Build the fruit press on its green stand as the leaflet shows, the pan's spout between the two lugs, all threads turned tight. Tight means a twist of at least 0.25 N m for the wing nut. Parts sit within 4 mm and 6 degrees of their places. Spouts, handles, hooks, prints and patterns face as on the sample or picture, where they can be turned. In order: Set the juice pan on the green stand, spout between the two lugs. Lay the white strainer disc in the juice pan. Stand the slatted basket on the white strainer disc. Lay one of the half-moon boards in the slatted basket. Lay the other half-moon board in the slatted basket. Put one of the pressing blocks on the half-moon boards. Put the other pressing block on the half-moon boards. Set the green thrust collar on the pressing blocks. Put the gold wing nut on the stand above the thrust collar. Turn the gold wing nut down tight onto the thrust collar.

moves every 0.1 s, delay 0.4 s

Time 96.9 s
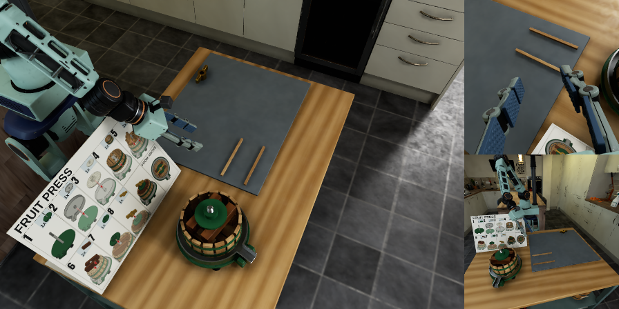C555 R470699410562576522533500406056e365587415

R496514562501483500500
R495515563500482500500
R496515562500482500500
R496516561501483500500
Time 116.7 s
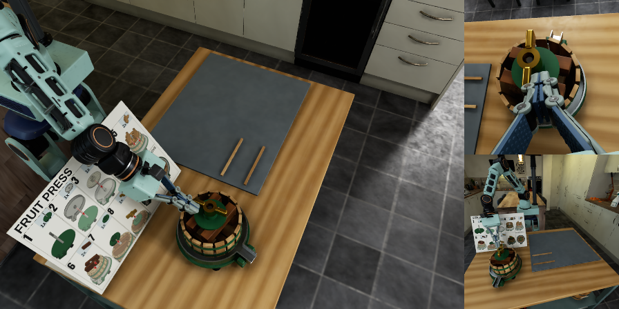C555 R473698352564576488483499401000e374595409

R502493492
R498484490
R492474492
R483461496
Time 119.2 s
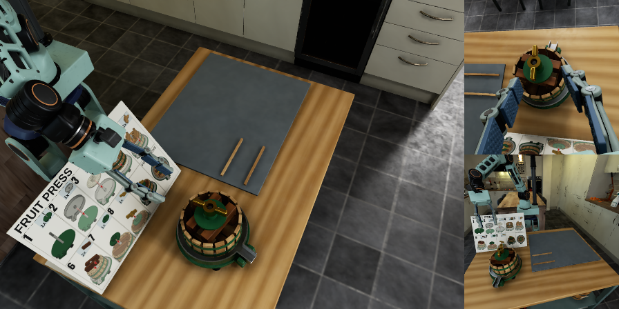C555 R459667351565576491485501401060e364582423

hold
hold
hold
hold
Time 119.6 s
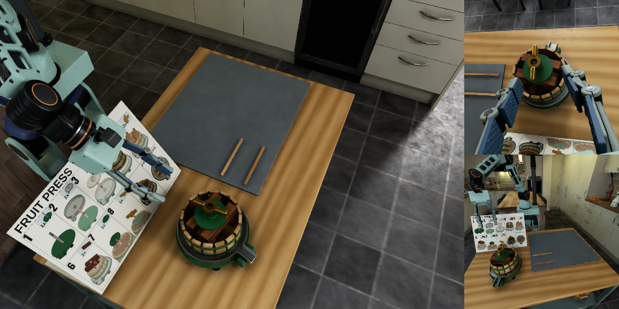C555 R459667351565576491485501401060e364582423

done
